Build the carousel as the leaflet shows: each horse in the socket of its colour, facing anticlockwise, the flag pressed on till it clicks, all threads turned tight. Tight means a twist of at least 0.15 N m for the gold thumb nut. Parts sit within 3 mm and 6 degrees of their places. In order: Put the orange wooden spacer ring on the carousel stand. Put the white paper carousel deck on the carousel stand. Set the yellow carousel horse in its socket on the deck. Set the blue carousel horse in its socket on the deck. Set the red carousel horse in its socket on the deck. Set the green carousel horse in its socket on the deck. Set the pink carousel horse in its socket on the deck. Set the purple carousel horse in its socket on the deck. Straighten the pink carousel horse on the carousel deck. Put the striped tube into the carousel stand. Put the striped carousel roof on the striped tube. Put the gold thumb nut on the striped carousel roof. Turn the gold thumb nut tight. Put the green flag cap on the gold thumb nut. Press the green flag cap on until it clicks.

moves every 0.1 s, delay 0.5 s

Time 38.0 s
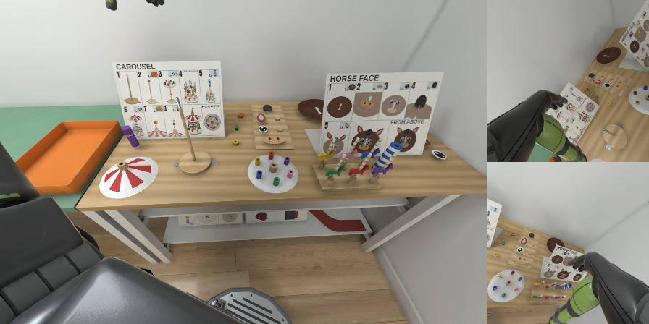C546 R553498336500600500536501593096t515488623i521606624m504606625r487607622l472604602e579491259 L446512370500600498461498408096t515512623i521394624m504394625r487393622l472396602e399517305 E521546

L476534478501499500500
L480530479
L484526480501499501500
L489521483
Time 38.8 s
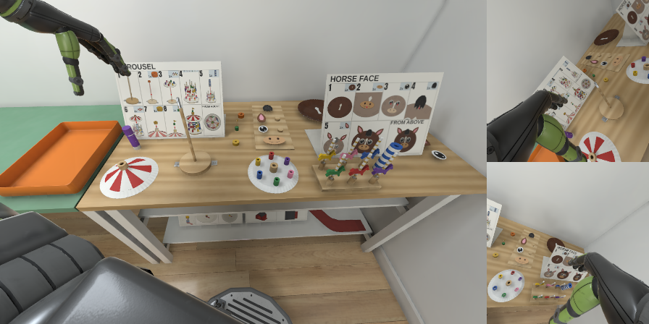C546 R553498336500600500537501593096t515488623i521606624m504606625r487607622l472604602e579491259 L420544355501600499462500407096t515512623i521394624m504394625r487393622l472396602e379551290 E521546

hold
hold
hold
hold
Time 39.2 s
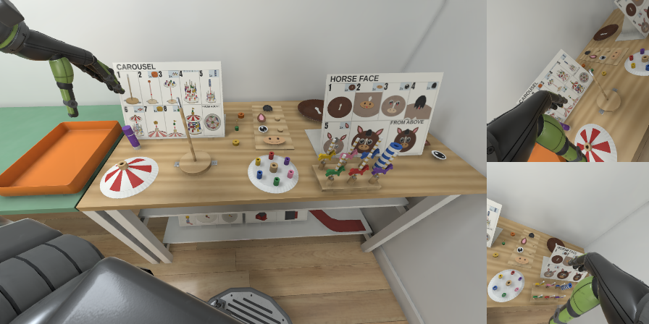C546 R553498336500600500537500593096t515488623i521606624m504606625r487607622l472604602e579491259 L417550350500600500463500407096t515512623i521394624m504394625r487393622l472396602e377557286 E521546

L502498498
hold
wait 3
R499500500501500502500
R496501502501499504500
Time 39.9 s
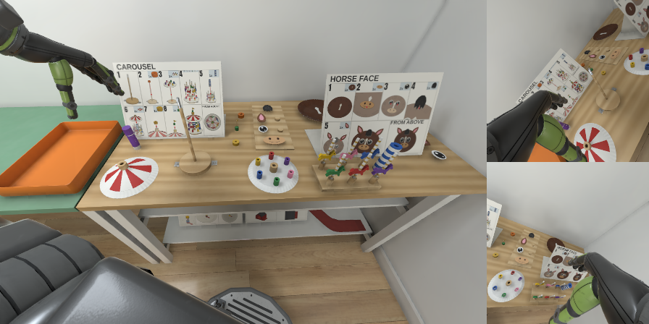C546 R553498336500600500536500593096t515488623i521606624m504606625r487607622l472604602e579491259 L417550350500600500463500407096t515512623i521394624m504394625r487393622l472396602e377557286 E521546

R493501503502498506500
R489502504503497509500e503502500
R485502505503496513500e505502499
R482501506503496516500e507504501 L501498499
R479500506504496519500e509505501
R476498506504496523500e511506500
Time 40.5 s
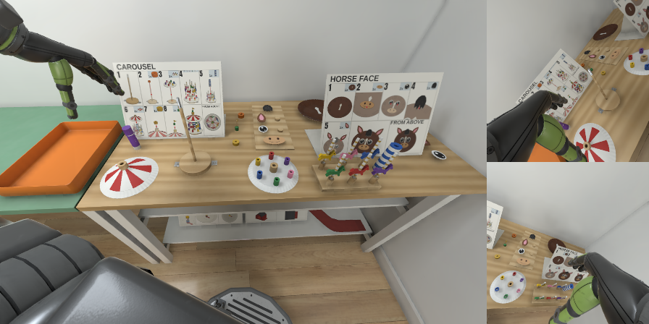C546 R552499337496600501536501593096t515488623i521606624m504606625r487607622l472604602e580492260 L417550350500600500463500407096t515512623i521394624m504394625r487393622l472396602e377557286 E521546

R473494504503497526500e512507501
R472490502502497529500e513507501
R472485500501497533500e514508500
R474480499500499537500e516510499
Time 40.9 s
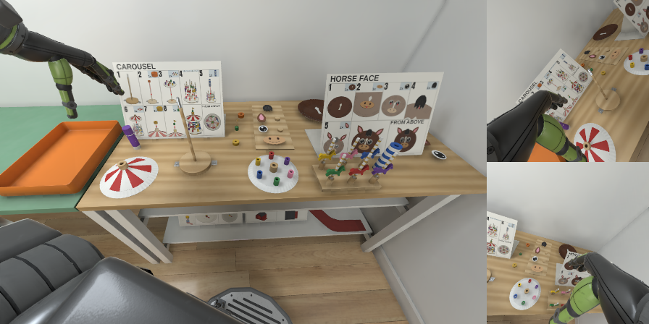C546 R542499340472596505529503596096t515488623i521606624m504606625r487607622l472604602e583494259 L417550350500600500463500407096t515512623i521394624m504394625r487393622l472396602e377556286 E521546

R477473498498500540500e517511499
R482467496496500543500e518512499
R490462496493501546500e518513499
R500458497490501548500e518514498
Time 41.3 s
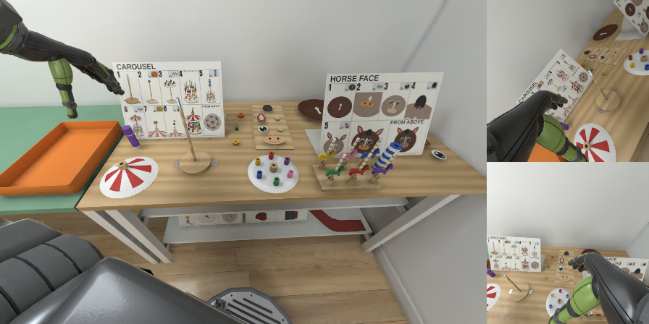C546 R530496342440580506522510597096t515488623i521606624m504606625r487607622l472604602e589497259 L417550350500600500463500407096t515512623i521394624m504394625r487393622l472396602e377557286 E521546

R511456499487502550500e518514498
R524457503484503552500e519515496
R537461506482503553500e519516496
R548468510480504554500e519517495
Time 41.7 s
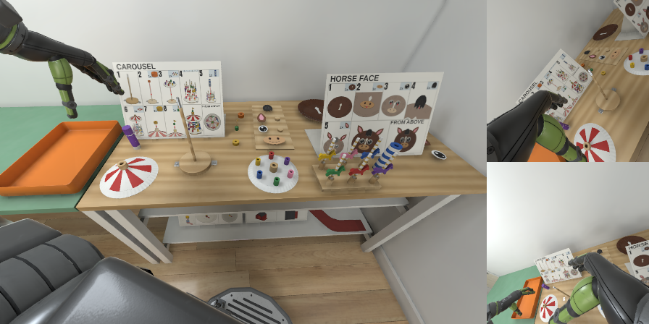C546 R519482341405531503511525596096t515488623i521606624m504606625r487607622l472604602e596502259 L417550350500600500463500407096t515512623i521394624m504394625r487393622l472396602e377557286 E521546

R557477513479505553500e518517494
R562488514480506550500e517516493
R562499512482508546500e516514491
R559508507485510542500e515513490
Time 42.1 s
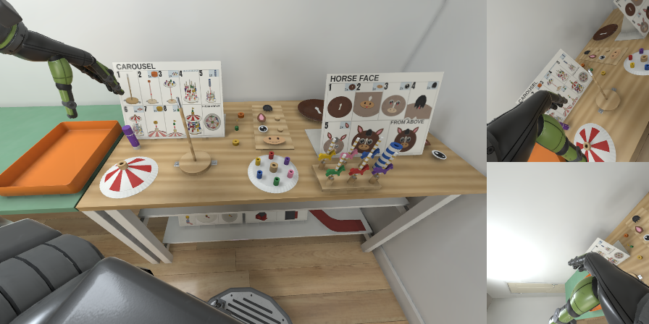C546 R525461342409459508488545588096t515488623i521606624m504606625r487607622l472604602e604508257 L417550350500600500463500407096t515512623i521394624m504394625r487393622l472396602e377556286 E521546

R556516503486512537500e514512490
R554520498487513534500e512510489
R552529496486514532500e511510489
R551537494484514532500e510510489
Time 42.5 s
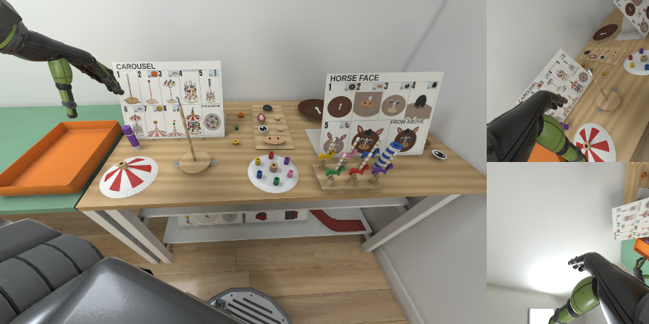C546 R551451349463413534456548576096t515488623i521606624m504606625r487607622l472604602e612515254 L417550350500600500463500407096t515512623i521394624m504394625r487393622l472396602e377556286 E521546

R554549496481513538500e510510490
R557564500478512546500e508510493
R552572503478511551500e506509496
R542573504479510553500e503508500
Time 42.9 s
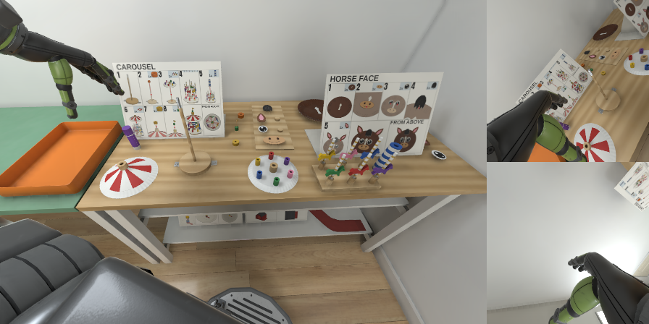C546 R577459351519418554446537575096t515488623i521606624m504606625r487607622l472604602e617520249 L417550350500600500463500407096t515512623i521394624m504394625r487393622l472396602e377557286 E521546

R530568502482510552500e502506502
R520563498484511549500e502506502
R512557494485511545500e502507502
R506551491485512542500e501506502
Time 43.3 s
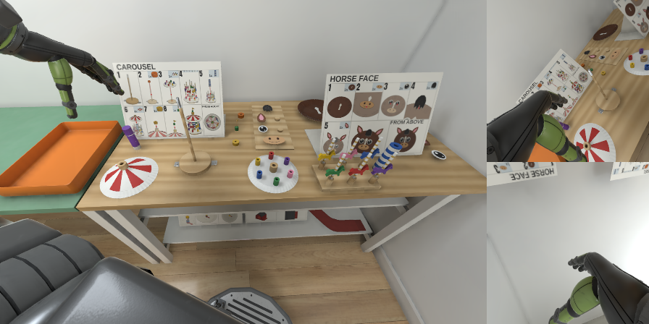C546 R602485351567465565440525576096t515488623i521606624m504606625r487607622l472604602e621524245 L417550350500600500463500407096t515512623i521394624m504394625r487393622l472396602e377557286 E521546

R501544489486512540500e501504502
R496537488487512536500e501504502
R494532487487512532500e501505502
R493526487488511528500e501505501
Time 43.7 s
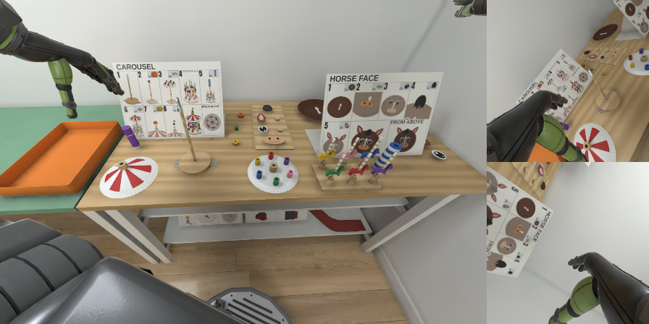C546 R614521351573546550444498583096t515488623i521606624m504606625r487607622l472604602e622528246 L417550350500600500463500407096t515512623i521394624m504394625r487393622l472396602e377557286 E521546

R493520488489510525500e500502501
R493516488490509522500
R493511490491508518500
R494508491493507515500
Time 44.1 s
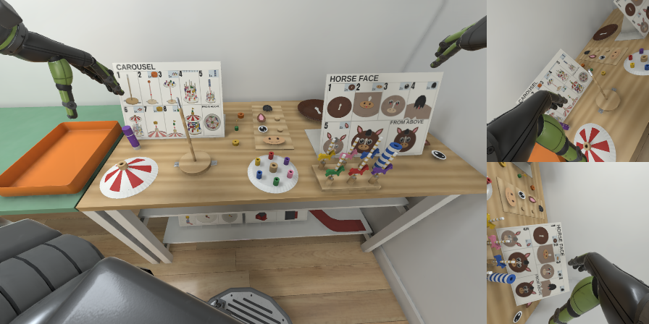C546 R612538346547583529461491592096t515488623i521606624m504606625r487607622l472604602e623530247 L417550350500600500463500407096t515512623i521394624m504394625r487393622l472396602e377557286 E521546

R495506493494505512500
R497504495496503508500
R498502496498502505500
hold
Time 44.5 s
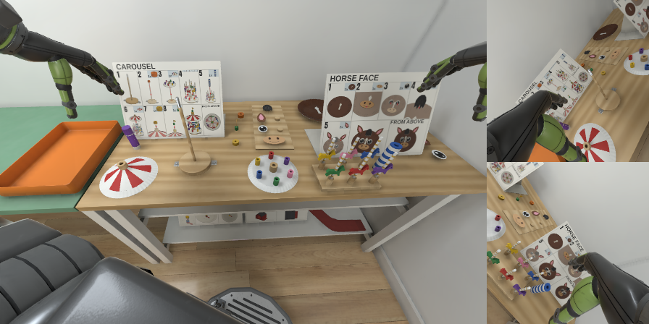C546 R607548340514599507479496598096t515488623i521606624m504606625r487607622l472604602e623531247 L417550350500600500463500407096t515512623i521394624m504394625r487393622l472396602e377557286 E521546

hold
R501499499500500500500
hold
B500501501
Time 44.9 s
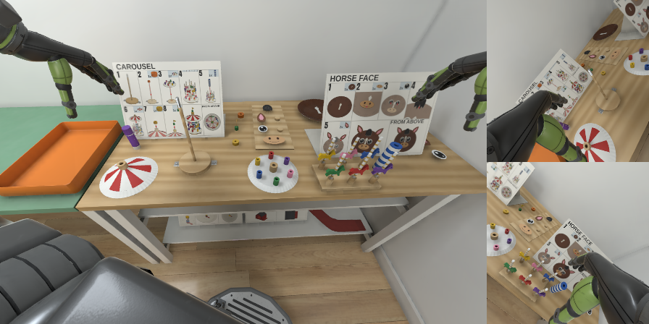C546 R605550338501600501485500599096t515488623i521606624m504606625r487607622l472604602e623532247 L417550350500600500463500407096t515512623i521394624m504394625r487393622l472396602e377556286 E521546

R500499499 B503507509
B508519522
B514532536
B518542549
B521550559
L498501501500500500500 B522556564
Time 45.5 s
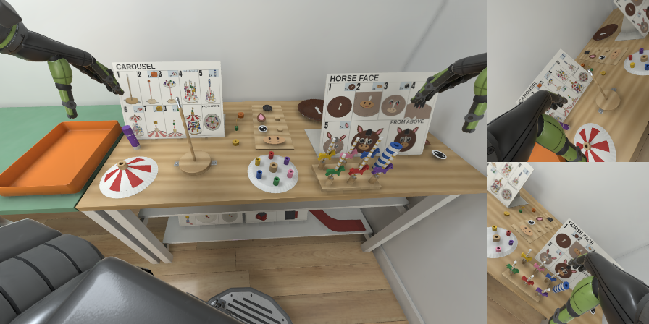C546 R605550338500600500485500599096t515488623i521606624m504606625r487607622l472604602e623532248 L416549350500600500463500407096t515512623i521394624m504394625r487393622l472396602e376557287 E521546

B522558566
B522557565
B521552560
B518545552
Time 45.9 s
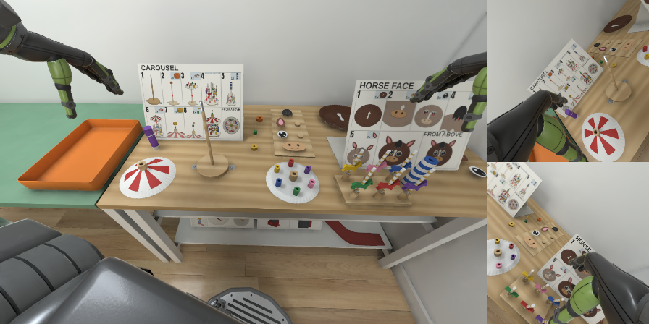C546 R604550338500600500485500599096t515488623i521606624m504606625r487607622l472604602e619532253 L416550350500600500463500407096t515512623i521394624m504394625r487393622l472396602e372557286 E521546

B514535541
B510523528
B505511513
hold
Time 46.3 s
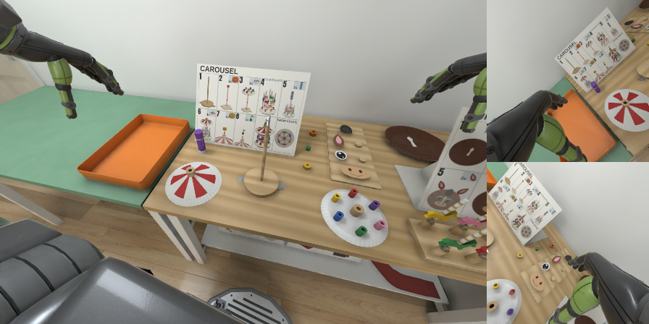C546 R605550338500600500485500599096t515488623i521606624m504606625r487607622l472604602e621532251 L416550350500600500463500407096t515512623i521394624m504394625r487393622l472396602e374557285 E521546

L503497498
hold
hold
hold
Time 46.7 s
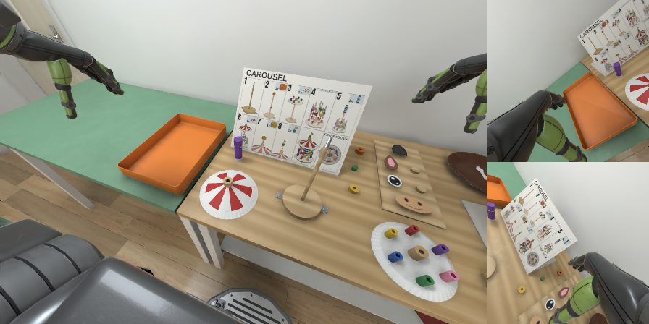C546 R606550337501600500485500599096t515488623i521606624m504606625r487607622l472604602e625532246 L417550349501600500463500407096t515512623i521394624m504394625r487393622l472396602e378556285 E521546

hold
hold
hold
hold
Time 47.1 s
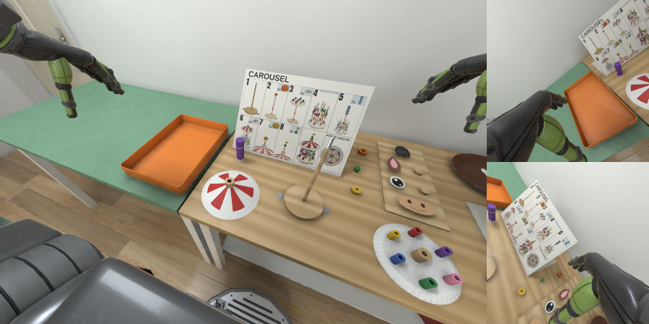C546 R605550338500600500485500599096t515488623i521606624m504606625r487607622l472604602e623532248 L416550350500600500463500407096t515512623i521394624m504394625r487393622l472396602e376556287 E521546

Ri499500500m500487500r500495501
Ri497500500m500461491r500472499l501485506
Ri495500500m501444468r501440477l505454502
Ri495500500m502456454r502443452l507438477
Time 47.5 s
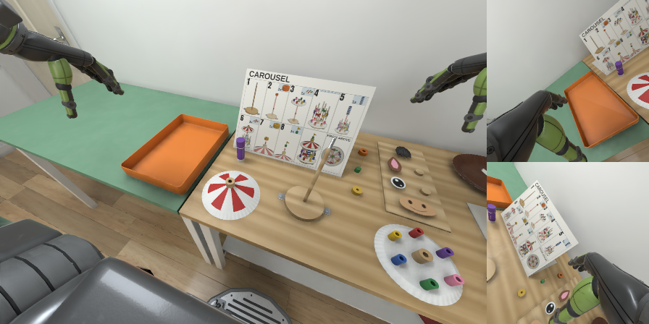C546 R605550338500600500485500599096t515488623i521606624m504606625r487607622l472604602e623532247 L416550350500600500463500407096t515512623i521394624m504394625r487393622l472396602e377556286 E521546

Rm502480462r505470449l506456454
Rr501495471l504484459
Rm500499494r500500491l501499482
Rr500500498l501500497
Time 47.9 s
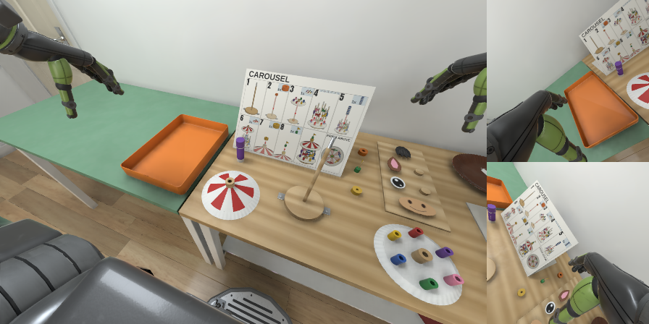C546 R605550338500600500485500599088t515488623i519606624m504576620r487585622l473594607e623532247 L416550350500600500463500407096t515512623i521394624m504394625r487393622l472396602e377556286 E521546

Rr500500498l501500498
hold
R501501500500501500500t500508502i500486502l500501498
R503508505501505502500t500512502i500483502
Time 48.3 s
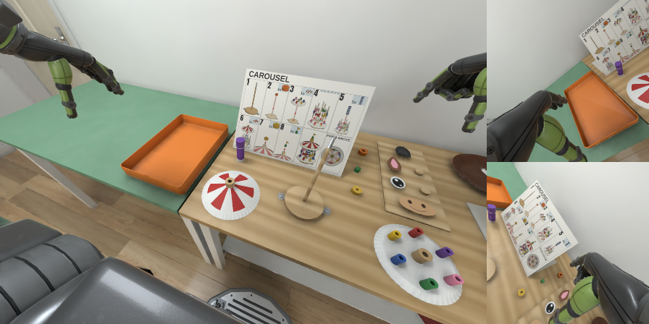C546 R605550338500600500485500599072t515488623i515605624m506544576r490541568l478538563e623532247 L416550350500600500463500407096t515512623i521394624m504394625r487393622l472396602e377556286 E521546

R505516512502509503500t500512501i500485501
R508526518503515505500t500510500i500489500
R509532523503519506500t500509500i500490500
R510537525504521507500t500510500i500496500
R511538527505522508500t500510500i500496500
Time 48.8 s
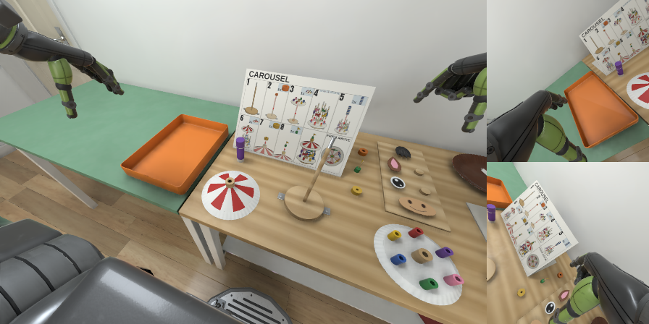C546 R605550339500600500487500599063t515492624i515596625m506543575r490540566l479539560e623533248 L416550350500600500463500407096t515512623i521394624m504394625r487393622l472396602e377556286 E521546

R511539527505522508500t500498500e497512512
R511538528504523507500t500510499i501484498m500500498r500500498l500500498
R511538527504523507500t500502500i500499500m501500500r500499500l500500499
R511539527505523507500t500503499r500500501
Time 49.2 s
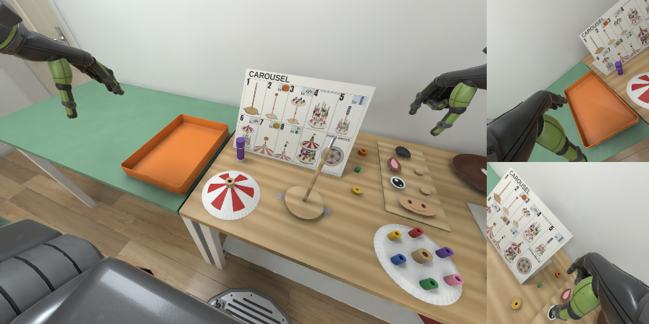C546 R608562348492600505510496599041t515506625i515581626m506543575r490540566l479539560e624538251 L416550350500600500463500407096t515512623i521394624m504394625r487393622l472396602e377556286 E521546

R511539527505523507500m500500501r500500501
R510539528505523507500
R510539527505523507500t500501500
R510537526504522507500e477517527
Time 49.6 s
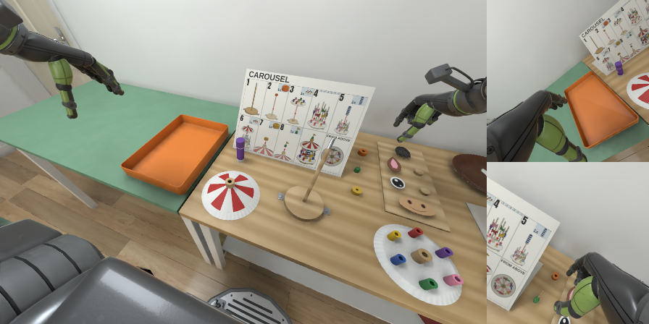C546 R613582362483597516547494588027t515516625i516571625m506543573r490540565l478539559e621545257 L416550350500600500463500407096t515512623i521394624m504394625r487393622l472396602e377557286 E521546

R508532522504520506500
R506527516503516505500
R504522509502509503500
R503516503
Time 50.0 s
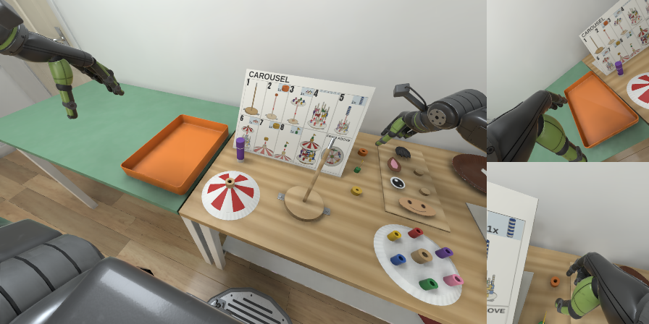C546 R616597373480594527571496570031t515515624i515578626m506543574r490540566l478539559e615553268 L416550350500600500463500407096t515512623i521394624m504394625r487393622l472396602e377557286 E521546

R501508499
hold
hold
hold
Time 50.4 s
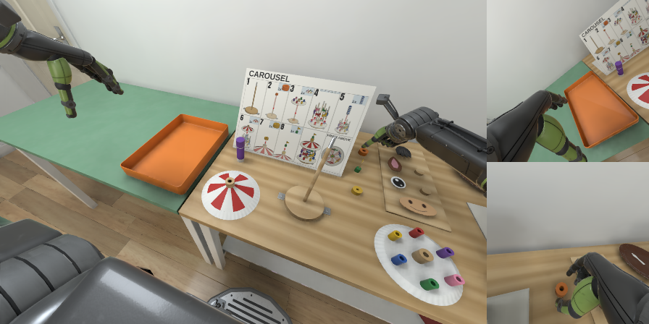C546 R620610382479591536587500549030t515516624i515578626m506543574r490540566l478539559e606559276 L416550350500600500463500407096t515512623i521394624m504394625r487393622l472396602e377556286 E521546

hold
hold
hold
R501498499
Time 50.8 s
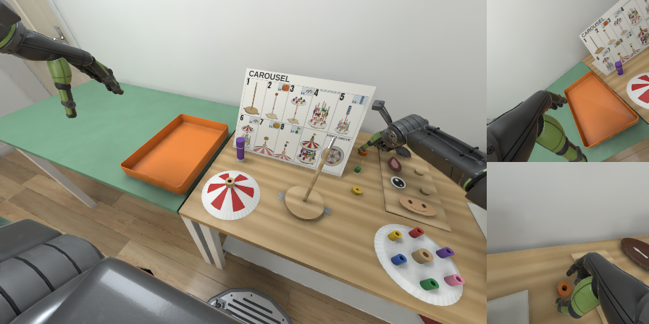C546 R620614383480591536588500548030t515516624i515578626m506543574r490540566l478539559e606561277 L417550350500600500463500407096t515512623i521394624m504394625r487393622l472396602e377556286 E521546

R501497498
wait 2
R501499499
hold
R501504499
R501510499500500499500
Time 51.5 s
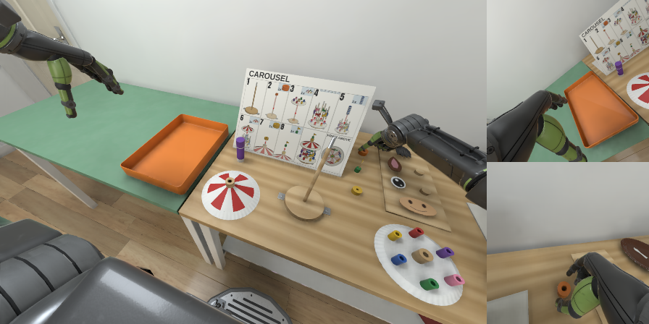C546 R620613383480591536588500548030t515516624i515578626m506543574r490540566l478539559e606561277 L417550350500600500463500407096t515512623i521394624m504394625r487393622l472396602e377556286 E521546

R501513499
R501514498
R501509498
hold
R500499499
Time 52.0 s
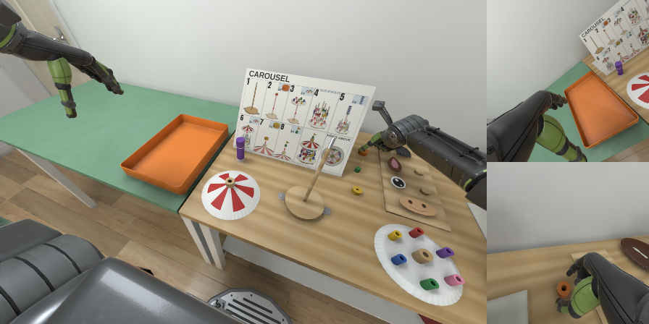C546 R620615383480591536588500548030t515516624i515578626m506543574r490540566l478539559e605562277 L417550350500600500463500407096t515512623i521394624m504394625r487393622l472396602e377556286 E521546

hold
hold
Rt500502500i500497500
Rt500512500i500487500
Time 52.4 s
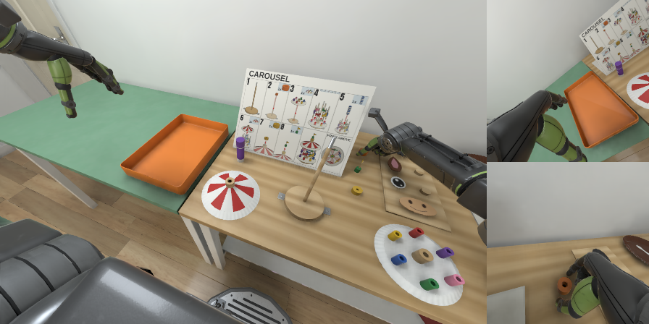C546 R620620383481591536588499548030t515516624i515578626m506543574r490540566l478539559e605564277 L417550350500600500463500407096t515512623i521394624m504394625r487393622l472396602e377556286 E521546

hold
Rt500511500i500493499
Rt500499500i500497499
Rt500505498i501490497m500500499r500500499l501500499
Rt501512496i503483495m500500497r500500497l501500497
Rt502518495i503482495
